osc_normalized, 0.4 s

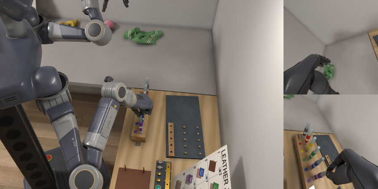R 389 -239 171, 2 0 -100, 99 15 2, 0, tips 14 39 124, 17 50 125, 6 44 67, -10 40 60, -21 40 54. L 476 264 381, 0 0 -100, -100 0 0, 96, tips 15 12 123, 21 -106 124, 4 -106 125, -13 -107 122, -28 -104 102. Base. Camera 97 -908 1041, 28 63 -72, 91 -40 0

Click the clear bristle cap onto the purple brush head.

[0.013, -0.003, 0.085, 0.000, 0.000, 0.000, 1.00, 0.000, 0.000, 0.000, 0.000, 0.000, 0.000, 0.000, 0.000, -0.016, 0.000, 0.000, -0.010, -0.002, 0.008, -0.012, 0.005, -0.003, -0.002, 0.000, 0.000, 0.000, -1.00, 0.000, 0.000, 0.000, 0.000, 0.000, 0.000, 0.000, 0.000, 0.000, 0.000, 0.000, 0.000, 0.000, 0.000, 0.000, 0.000, 0.000, 0.000]
